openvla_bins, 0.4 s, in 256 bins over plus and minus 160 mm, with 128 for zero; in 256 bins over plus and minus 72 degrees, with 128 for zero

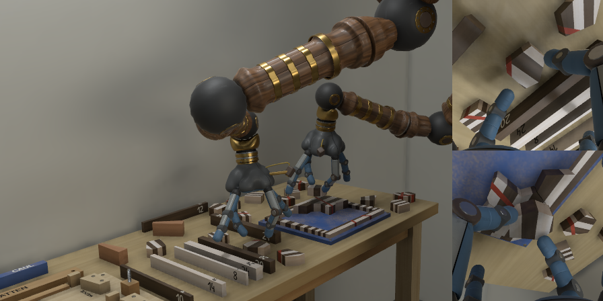R 290 103 1826, -5 94 35, -52 -32 79, 43, tips 0 -30 178, 115 0 177, 0 33 179, -116 0 177. L 78 210 1533, 12 99 5, 73 -5 -68, 63, tips 0 41 179, 146 0 157, 0 -41 179, -144 0 160. Base. Camera 590, -4 -98 -21

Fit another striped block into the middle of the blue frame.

123 143 93 130 167 137 37 128 128 128 128 128 128 128 128 128 128 128 128 128 128 128 128 128 128 83 128 128 128 128 128 128 128 128 128 128 128 128 128 128 128
